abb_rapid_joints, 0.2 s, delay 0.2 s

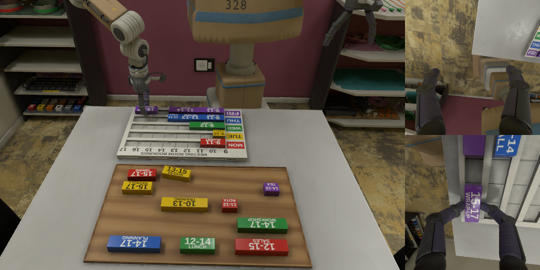R joints 94 74 -118 124 -69 -9 148, 238 -408 36, -7 4 -100, 98 -18 -8, 24, tips 0 -21 146, 0 20 146. L joints 139 32 -115 117 -75 36 -99, 339 240 292, 0 0 -100, 0 -100 0, 126, tips 0 75 146, 0 -74 147. Torso joints 466. Base. Camera 1185 -349 661, -77 12 -63, 15 99 0
T_ROB_R: MoveAbsJ [94.3,73.7,-118.1,123.6,-69.1,-8.8,147.8], vmax, fine, tool0;
T_ROB_R: g_MoveTo 23.9;
T_ROB_R: Set_thumb [0.0,-20.5,145.7];
T_ROB_R: Set_index [0.0,20.0,146.3];
T_ROB_L: MoveAbsJ [138.9,32.5,-114.6,117.0,-74.6,35.9,-99.1], vmax, fine, tool0;
T_ROB_L: g_MoveTo 126.1;
T_ROB_L: Set_thumb [0.0,74.6,146.0];
T_ROB_L: Set_index [0.0,-74.1,146.5];
Set_torso [465.7];
Set_base [0.0,0.0,0.0];

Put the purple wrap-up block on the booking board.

T_ROB_R: MoveAbsJ [94.4,73.6,-118.1,123.7,-69.2,-8.8,148.0], vmax, fine, tool0;
T_ROB_R: g_MoveTo 31.3;
T_ROB_R: Set_thumb [0.0,-25.4,146.0];
T_ROB_R: Set_index [0.0,24.6,146.5];
